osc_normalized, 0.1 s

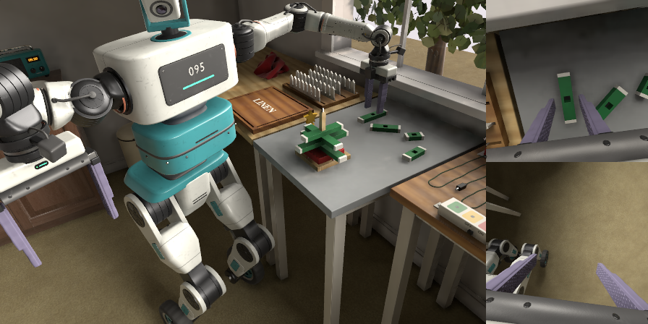R 289 -418 252, 0 0 -100, 0 -100 0, 128. L 296 657 45, 0 0 -100, 94 -34 0, 51. Base. Camera 831 -490 653, -63 55 -55, 71 70 -11

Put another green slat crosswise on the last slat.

[0.000, 0.000, 0.000, 0.000, 0.000, 0.000, -1.00, -0.003, -0.006, -0.050, 0.000, 0.000, 0.000, 0.21, 0.000, 0.000, 0.000]
